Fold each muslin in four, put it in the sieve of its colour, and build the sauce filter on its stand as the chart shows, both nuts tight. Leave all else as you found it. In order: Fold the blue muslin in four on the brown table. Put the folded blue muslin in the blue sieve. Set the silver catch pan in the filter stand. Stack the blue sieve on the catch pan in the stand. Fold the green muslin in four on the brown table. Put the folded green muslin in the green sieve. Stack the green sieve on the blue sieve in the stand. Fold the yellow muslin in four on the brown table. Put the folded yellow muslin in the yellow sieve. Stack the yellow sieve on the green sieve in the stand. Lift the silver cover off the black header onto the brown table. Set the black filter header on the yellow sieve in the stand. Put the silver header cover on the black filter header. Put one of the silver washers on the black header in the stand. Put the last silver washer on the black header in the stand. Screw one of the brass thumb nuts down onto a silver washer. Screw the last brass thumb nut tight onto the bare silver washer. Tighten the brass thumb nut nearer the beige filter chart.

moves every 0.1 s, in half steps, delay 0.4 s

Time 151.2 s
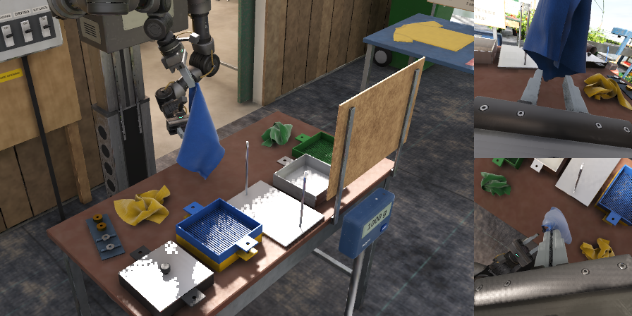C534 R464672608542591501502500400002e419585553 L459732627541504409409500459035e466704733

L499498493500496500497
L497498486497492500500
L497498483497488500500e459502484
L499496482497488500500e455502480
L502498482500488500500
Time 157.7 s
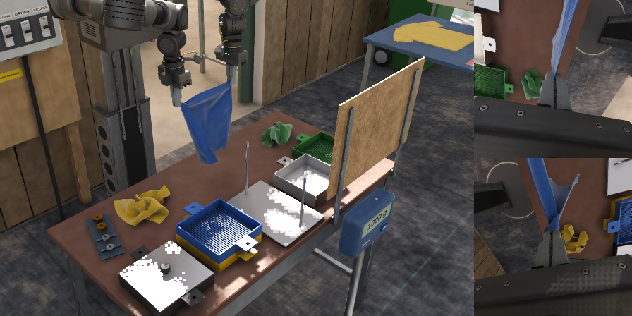C534 R450690609502600501571500430002e428596557 L494690654499600498428501569002e544600684

hold
hold
hold
hold
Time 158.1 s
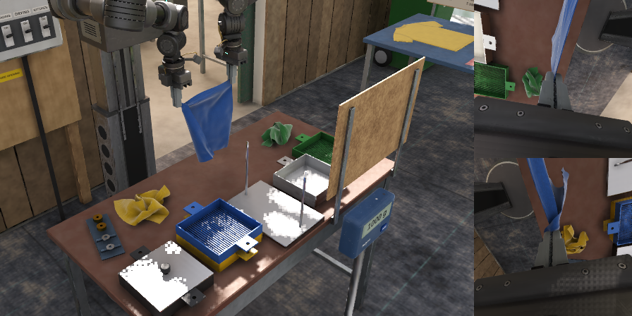C534 R450690609502600501572500430002e428596557 L494690654500600499428501570002e543598682

hold
hold
hold
hold
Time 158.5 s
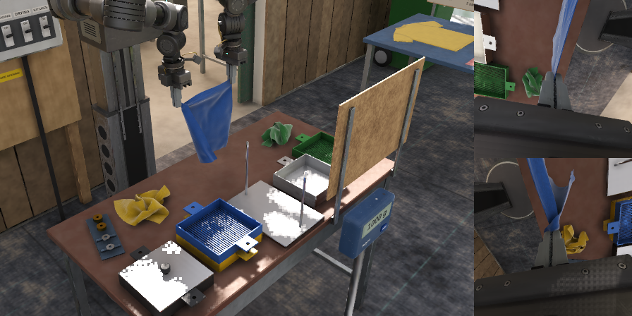C534 R450690609502600501572500430002e428596557 L494690654500600499428501570002e543598682

hold
hold
hold
hold
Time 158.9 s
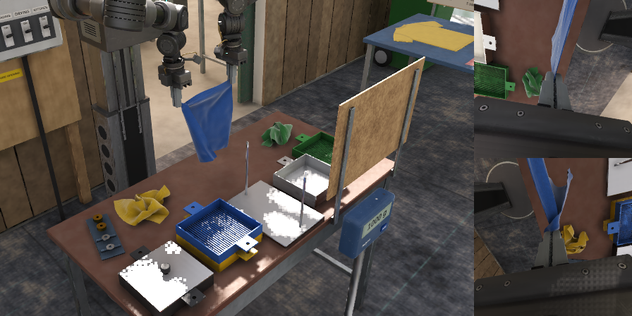C534 R450690609502600501572500430002e428596557 L494690654500600499428501570002e543598682

R494500494496500504500 L500502503503500500500
R496502496494500506500 L499502501e492488491
L497504500e493482490
R497502497496500504500 L497502500503500500500e493482490
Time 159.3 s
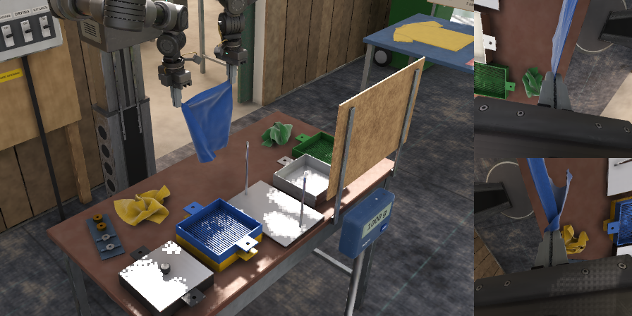C534 R450690609502600501572500430002e428596557 L494690654500600499428501570002e543598682

Le497490494
L499502501
R497500497497502503500
hold
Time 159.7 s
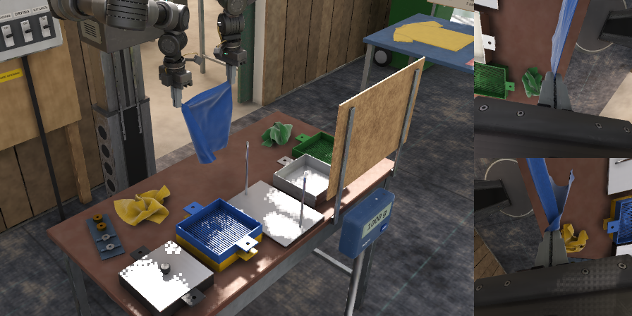C534 R450690609500600500572500430002e429596558 L494690654500600500428500570002e542596680

L499502501
hold
hold
hold
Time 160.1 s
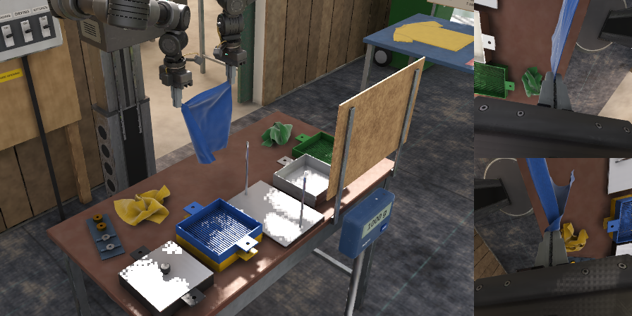C534 R450690609499600499571500430002e430596559 L494690653501600501428500570002e541595679

hold
hold
hold
R499506496503500497500 L496496496
R500516492509500492500 L490488487
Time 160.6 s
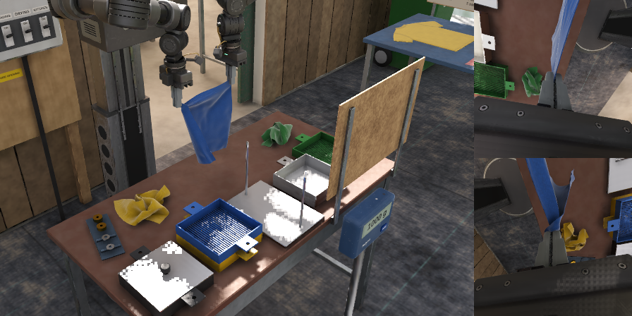C534 R450690609499600499571500430002e431596560 L494690653501600501428500570002e541595679

R502528490516500485500 L483478474
R502534490520500480500 L478472466
R504538493523500478500 L476468461
R507536496523500478500 L478468463
R508534500523500478500 L482470467497500503500
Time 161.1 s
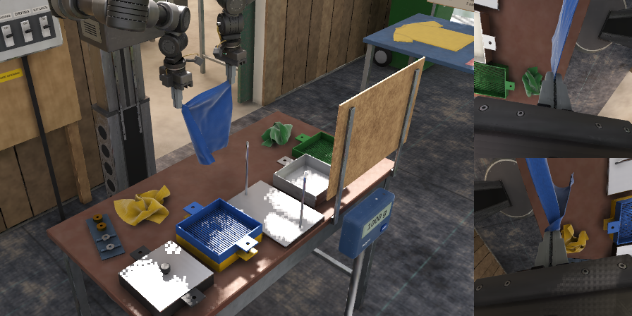C534 R451692609501600501571500430002e428597557 L493689653501600501428500569002e541594678

R508532503523500478510 L485472470
R508532506523502475504 L488472473
R507532507523504475508 L489472472497502503500
R507530507522508473500 L491470470496502504500
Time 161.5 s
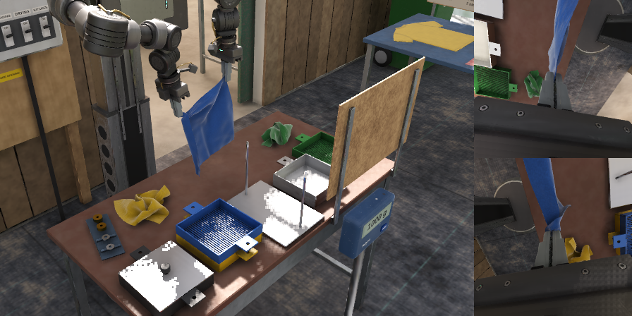C534 R451699607514598515572500430002e415609547 L490683646501600501428500570002e537589673

R511528509520514475516 L491472470494500506500
R515528513520516475500 L493470473494500506500e496478507
R517528517520516475509 L496470473494500506500
R518526519522516473500e428572512 L498472475494500506500
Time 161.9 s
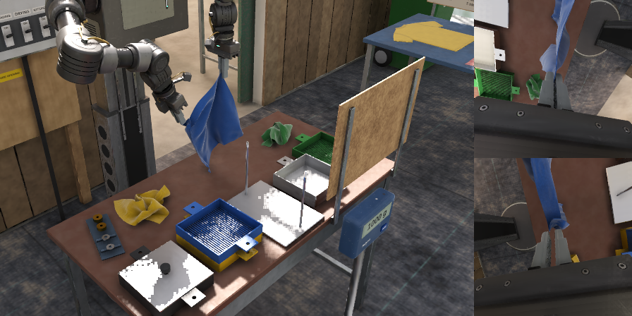C534 R453705608530591530571500430002e397624540 L487678640499600499428500570002e534585671

R515524519522516473508 L495474474493500507500
R514524517522516473500 L495478477493500507500
R510524516520516472503 L497482480494500506500
R508524511517518472500 L497488486496500504500
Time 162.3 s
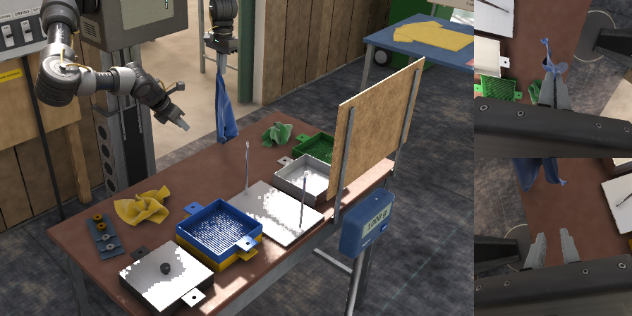C534 R456711611547580538564499423025e382639540 L486672634496600496429500570002e533581672

R503524509516518473500 L497492489497500503500
R497524508515518472500 L496494490
R493522510513520470500 L496496493
R487524513512520469500 L496496493
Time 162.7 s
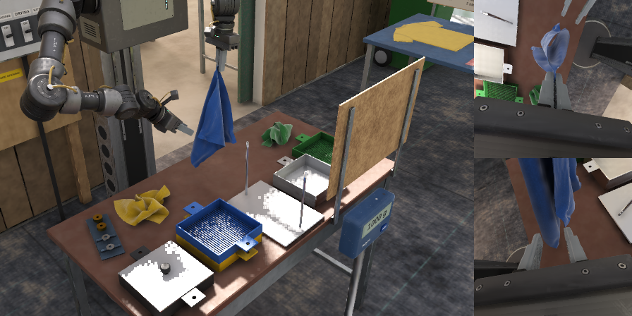C534 R459716613564564542555499416036e369652544 L485668630491599492428500570002e534580674

R481524512510520470500 L497496494
R476524515510520470500 L499496496
R471524517510520470500 L499498496
R470524518512520472500
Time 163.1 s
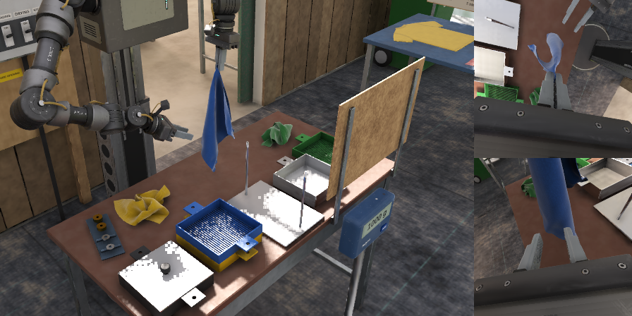C534 R458721615579547538544499410036e357664552 L484666627490599490428500570002e534579674

R467524515512520472500
R470520512509518477500e479538556 L499500499
R474516511506514483500
R487506504503508489500
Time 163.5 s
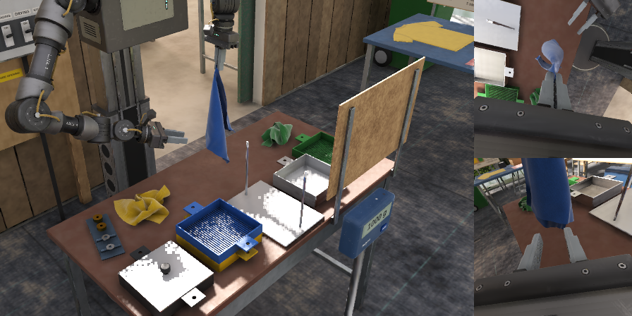C534 R454726617591528530531498405036e347675563 L484666626490599490428500570002e533579673

R496504501501502496500
hold
hold
L500498500
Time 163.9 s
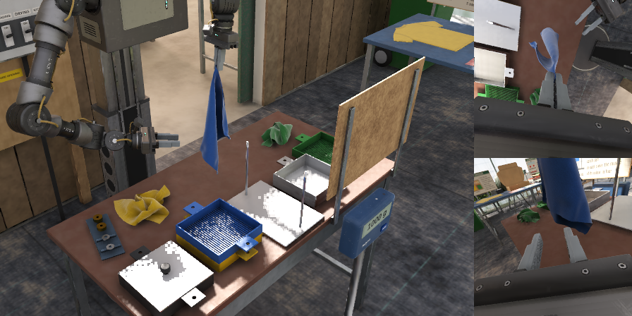C534 R448730620597511520520500402036e343683574 L484666626490599490428500570002e533579673

hold
hold
hold
hold
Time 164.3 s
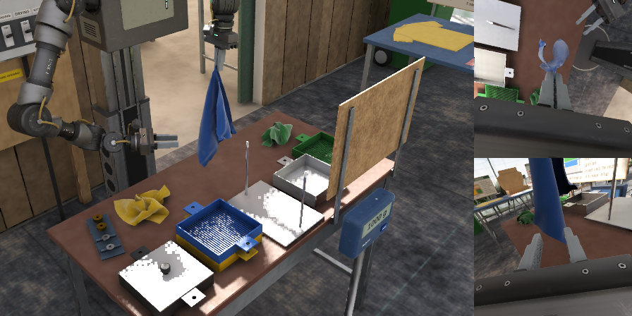C534 R447730620598509519519500402036e342684576 L484666626490599490428500570002e533579673

hold
hold
hold
hold
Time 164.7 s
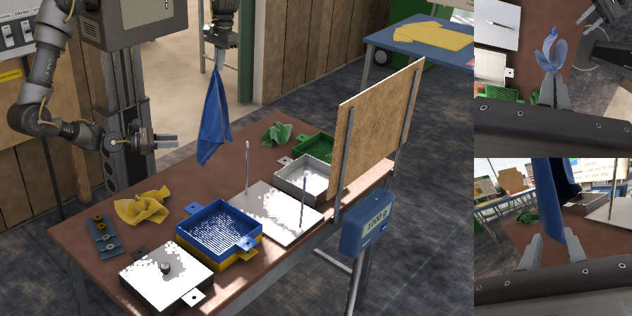C534 R447730620598509519519500402036e342684575 L484665626490599490428500570002e533579673

hold
hold
hold
hold
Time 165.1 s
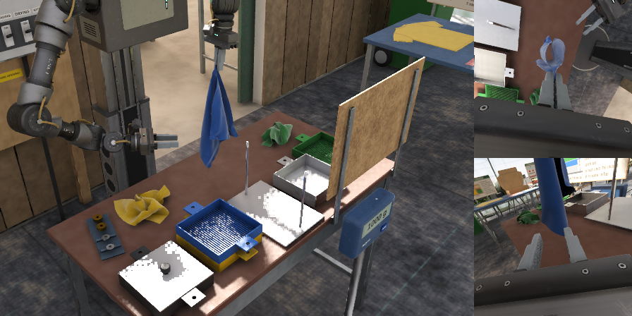C534 R447730620598509519519500402036e342684575 L484665626490599490428500570002e533579673

hold
hold
hold
hold
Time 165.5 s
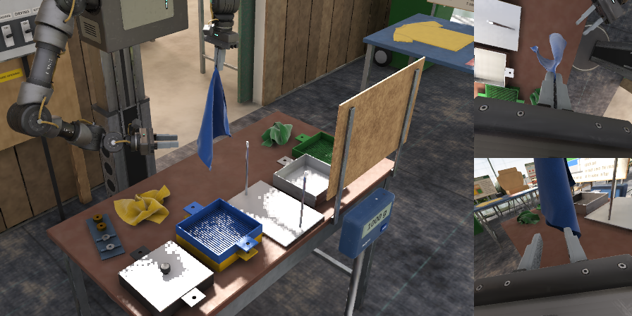C534 R447730620598509519519500402036e342684575 L484665626490599490428500570002e533579673

hold
hold
hold
hold
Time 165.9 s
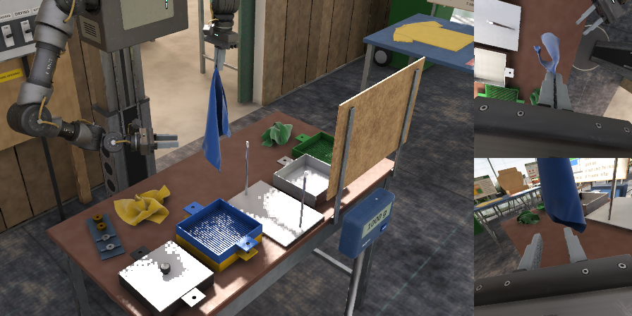C534 R447730620598509519519500402036e342684575 L484665626490599490428500570002e533579673

hold
hold
hold
hold
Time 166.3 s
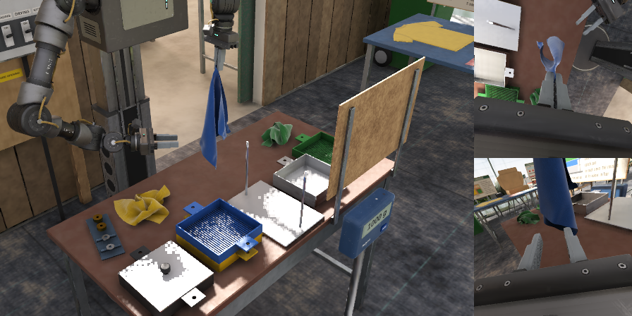C534 R447730620598509519519500402036e342684575 L484665626490599490428500570002e533579673

hold
hold
hold
hold
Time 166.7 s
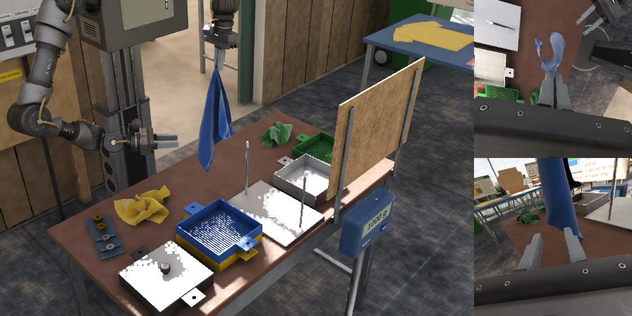C534 R447730620598509519519500402036e342684575 L484665626490599490428500570002e533579673

hold
hold
hold
hold
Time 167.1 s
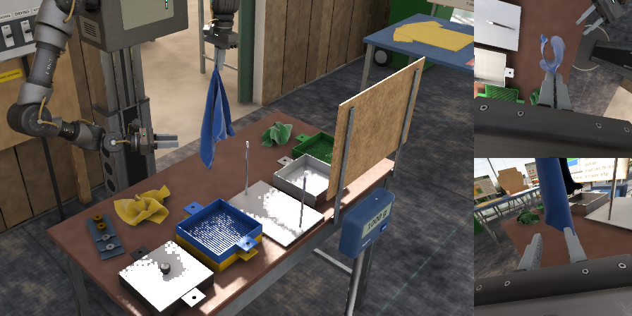C534 R447730620598509519519500402036e342684575 L484665626490599490428500570002e533579673

hold
hold
hold
hold
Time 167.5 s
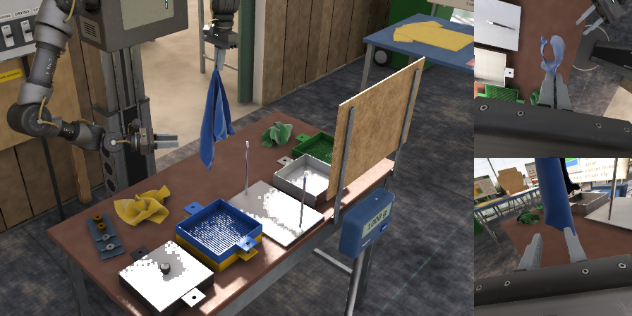C534 R447730620598509519519500402036e342684575 L484665626490599490428500570002e533579673

hold
hold
hold
hold
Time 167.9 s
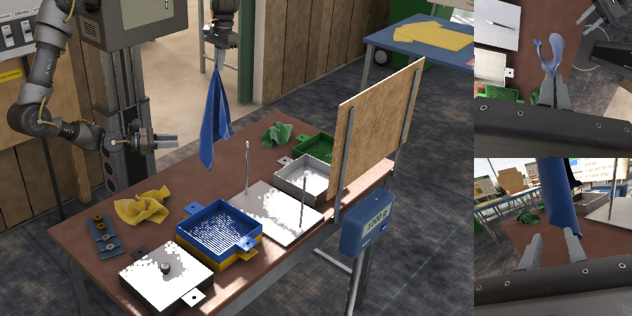C534 R447730620598509519519500402036e342684575 L484665626490599490428500570002e533579673

hold
hold
hold
hold
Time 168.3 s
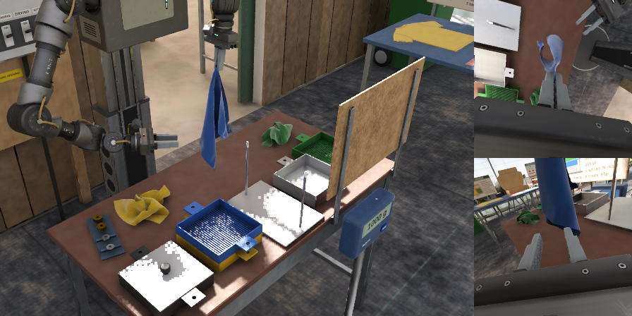C534 R447730620598509519519500402036e342684575 L484665626490599490428500570002e533579673

hold
hold
hold
hold
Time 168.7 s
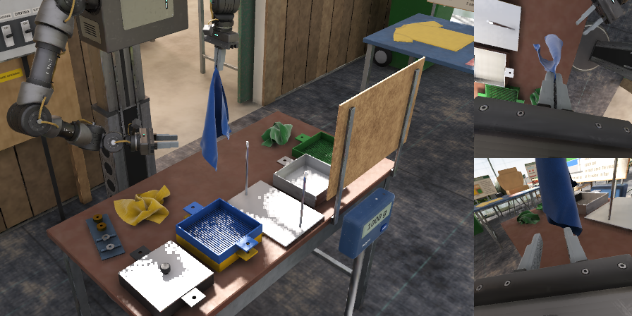C534 R447730620598509519519500402036e342684575 L484665626490599490428500570002e533579673

hold
hold
hold
hold
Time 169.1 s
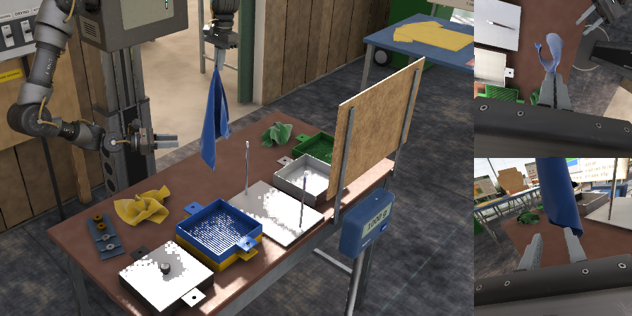C534 R447730620598509519519500402036e342684575 L484665626490599490428500570002e533579673

hold
hold
hold
hold
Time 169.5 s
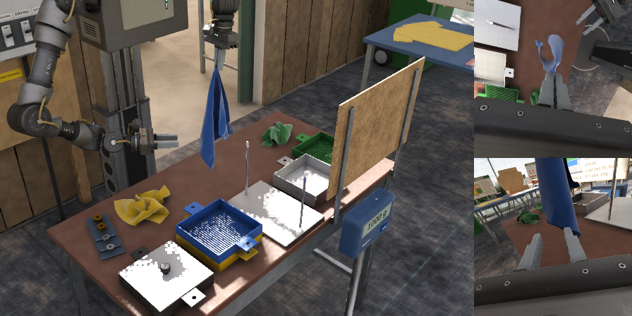C534 R447730620598509519519500402036e342684575 L484665626490599490428500570002e533579673

hold
hold
hold
hold
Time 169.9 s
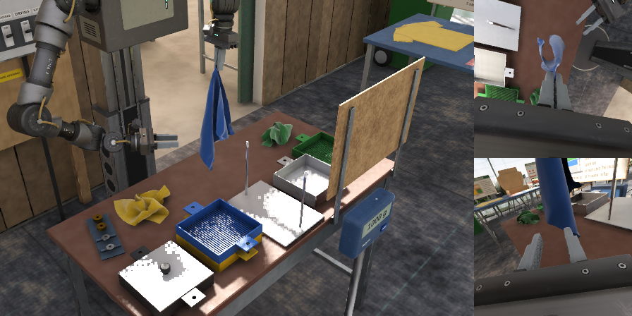C534 R447730620598509519519500402036e342684575 L484665626490599490428500570002e533579673

hold
hold
hold
hold
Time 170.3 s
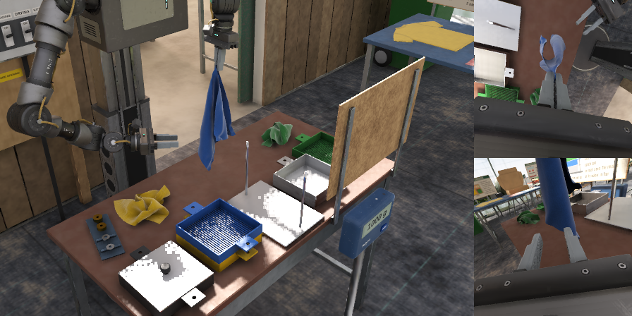C534 R447730620598509519519500402036e342684575 L484665626490599490428500570002e533579673

hold
hold
hold
hold
L500500500500506500500
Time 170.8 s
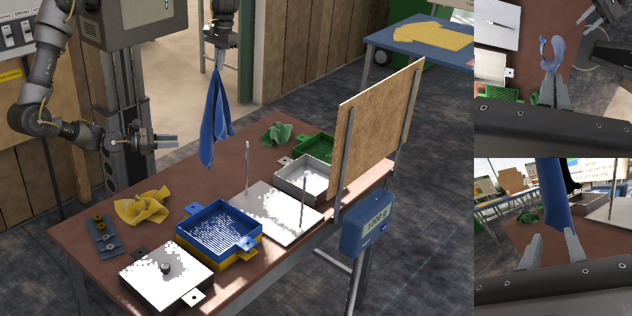C534 R447730620598509519519500402036e342684575 L484665626490599490428500570002e533579673

L500500500500510500500
L500500500500516500500
L500500500500520500500
L501500499499524499500
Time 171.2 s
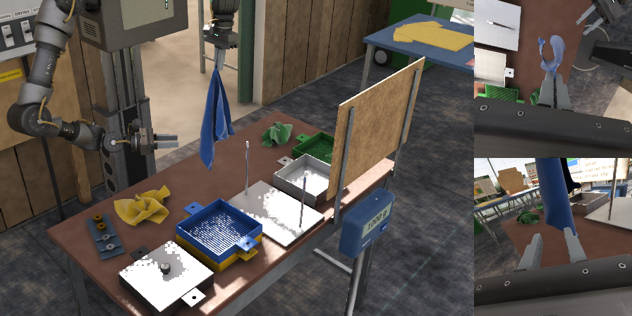C534 R447730620598509519519500402036e342684575 L484665626490599490429500570002e533579673

L503500500500524497500
L501500501500524497500
L500500500501524499500
L500500500501526499500
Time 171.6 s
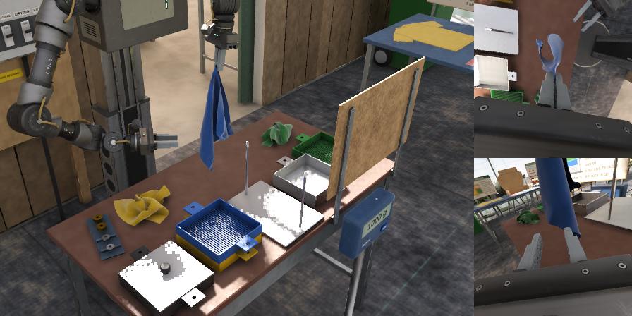C534 R447730620598509519519500402036e342684575 L484666626489599492437500578002e533579673

L500500500501524499500
L501500499499524499500
L501500499499524499500e497492500
L501498501500524497500
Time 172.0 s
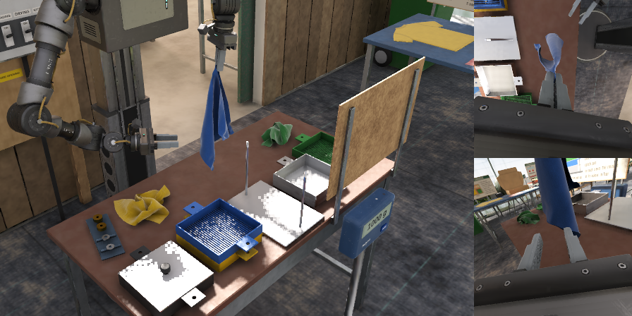C534 R447730620598509519519500402036e342684575 L484666626489599494451500587002e533579672

L501498501501524499500
L500500500501524499500
L501500499500524500500
L501500499499524499500
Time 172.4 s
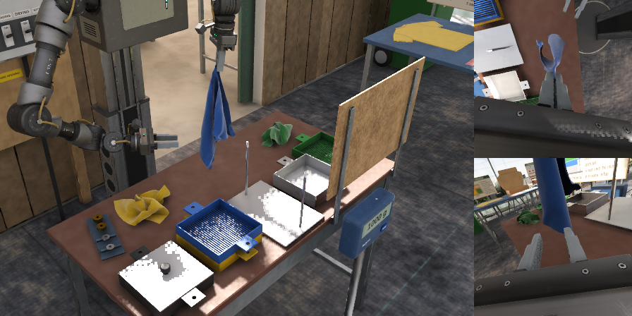C534 R447730620598509519519500402036e342684575 L484666625489599495466501594002e532578672

L501500499500524497500
L500500500500524497500
L500500500501524499500
L501500501500524500500
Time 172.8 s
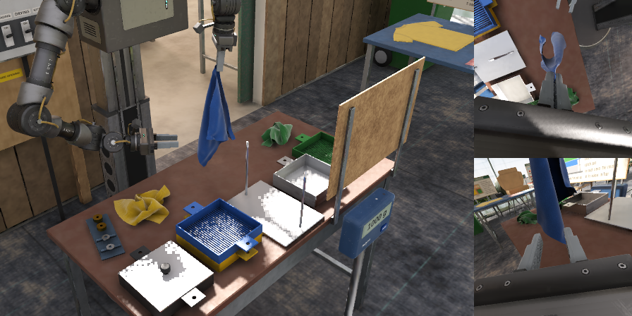C534 R447730620598509519519500402036e342684575 L484666625490599497482501598002e531577671

L501500501501524499500
L503500500500524497500
L501500499500524497500
L500500500499524499500
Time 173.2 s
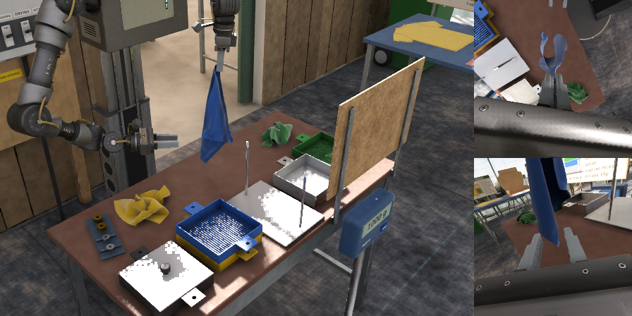C534 R447730620598509519519500402036e342684575 L485666625491600499498500600002e530577670

L500500500500524500500
L501500501501524499500e493492496
L503500500501524499500
L501500499500524497500
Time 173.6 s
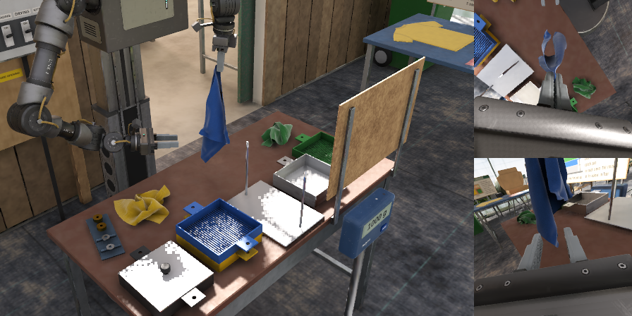C534 R447730620598509519519500402036e342684575 L485666625492600501515500599002e529576669

L501502499499524499500
L501506499499524499500
L503508500499524499500
L501510501499524499500
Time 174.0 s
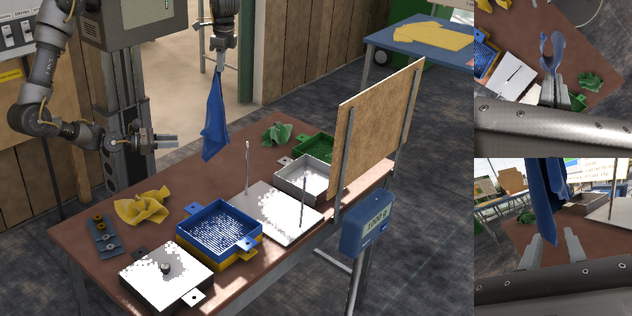C534 R447730620598509519519500402036e342684575 L485666625493600503531500595002e527575668

L501512501497524497500
L500512500499524496500
L501512499500524497500e492498491
L501510499499520499500e494498494
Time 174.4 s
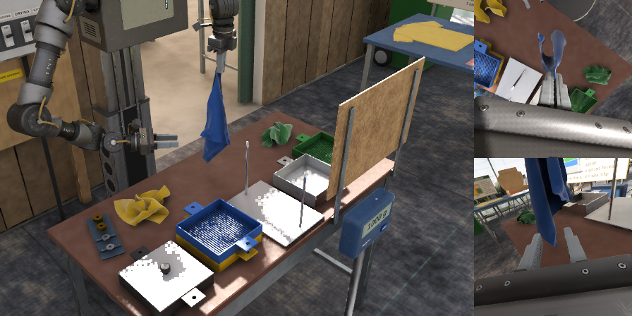C534 R447730620598509519519500402036e342684575 L486667625494600503546500589002e527575667

L501508499499514499500
hold
L501502501
hold
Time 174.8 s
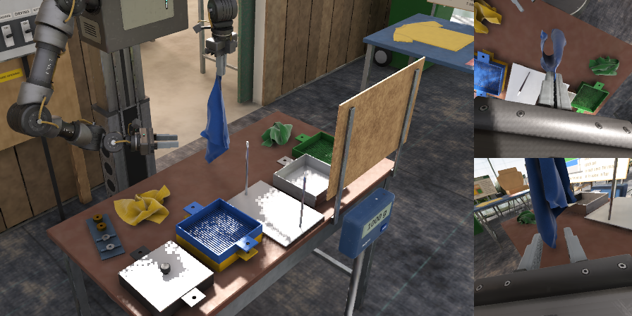C534 R447730620598509519519500402036e342684575 L486670625497600503560500580002e526575665

hold
hold
hold
hold
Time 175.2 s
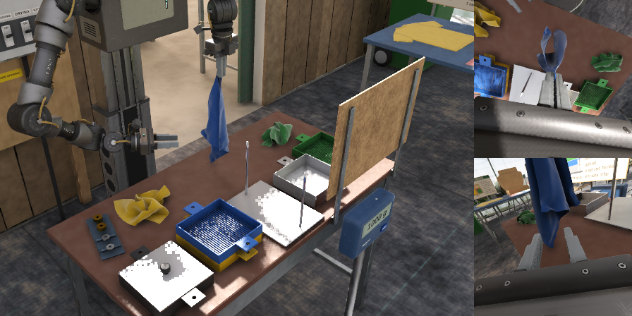C534 R447730620598509519519500402036e342684575 L486670625497600502563500578002e525575665

hold
hold
hold
hold
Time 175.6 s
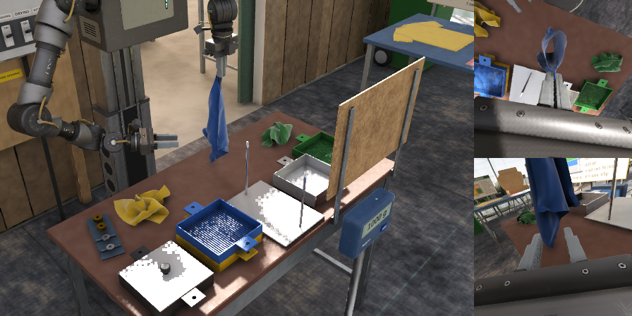C534 R447730620598509519519500402036e342684575 L486670625497600502563500578002e525575665

hold
hold
hold
hold
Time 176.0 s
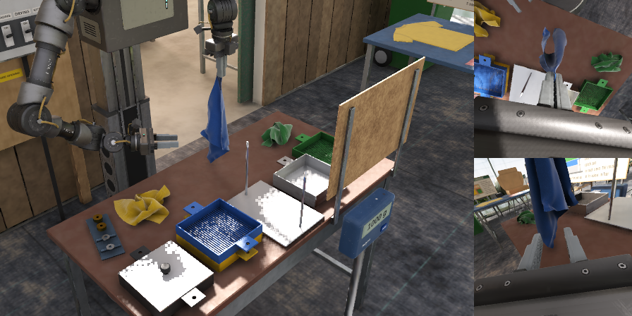C534 R447730620598509519519500402036e342684575 L486670625497600502563500578002e525575665

hold
hold
hold
hold
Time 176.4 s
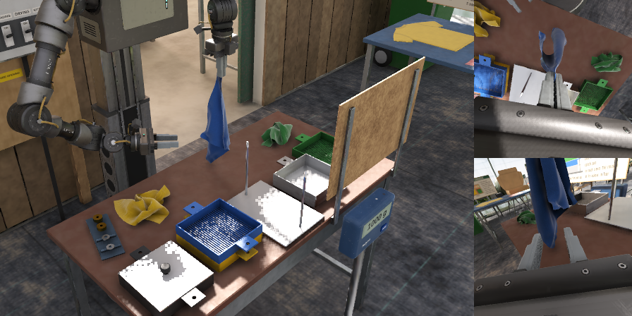C534 R447730620598509519519500402036e342684575 L486670625497600502563500578002e525575665

hold
hold
hold
hold
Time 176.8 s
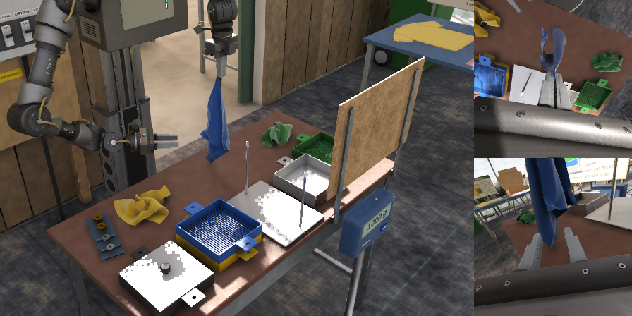C534 R447730620598509519519500402036e342684575 L486670625497600502563500578002e525575665

hold
hold
hold
hold
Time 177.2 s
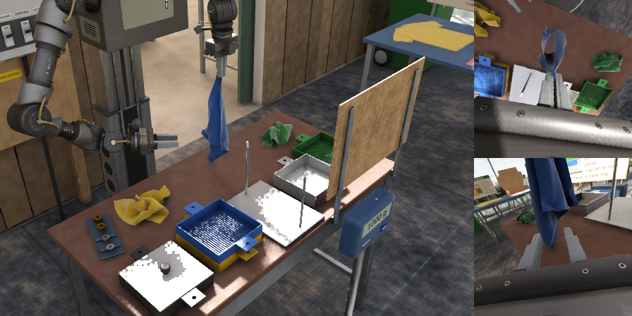C534 R447730620598509519519500402036e342684575 L486670625497600502563500578002e525575665

hold
hold
hold
hold
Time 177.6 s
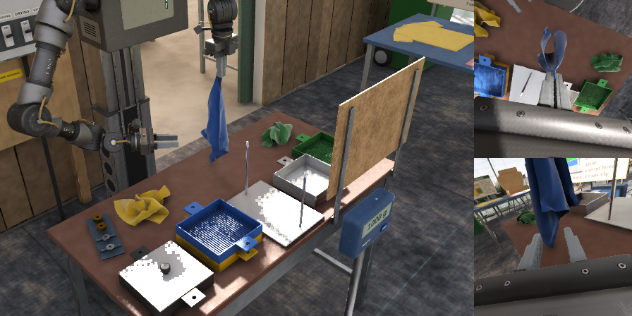C534 R447730620598509519519500402036e342684575 L486670625497600502563500578002e525575665

hold
hold
hold
hold
hold
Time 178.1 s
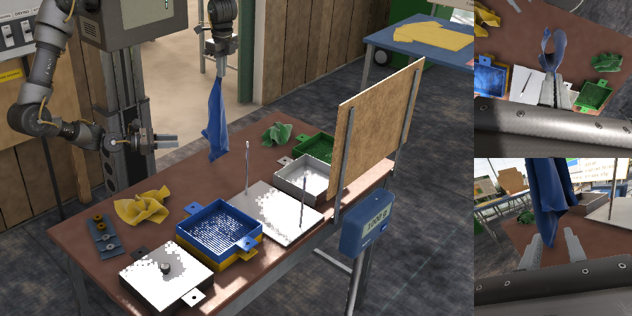C534 R447730620598509519519500402036e342684575 L486670625497600502563500578002e525575665

hold
hold
hold
hold
